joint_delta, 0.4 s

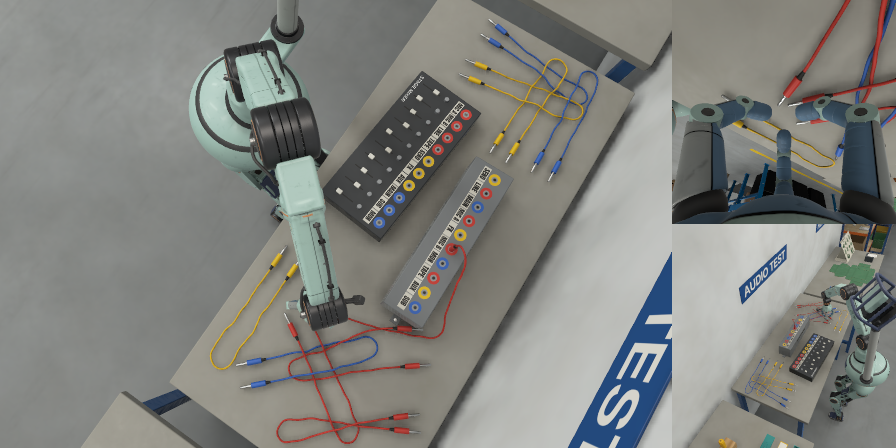R joints 41 35 92 0 55 40, 355 -352 927, -16 2 -99, 14 -99 -4, 30, tips 0 -23 133, 20 11 133, -20 12 133. Torso joints 277. Base. Camera 433 -377 2143, -11 17 -98, 84 54 0

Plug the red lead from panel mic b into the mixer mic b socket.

R501532503455466560501i500500500m500500500 B500500500
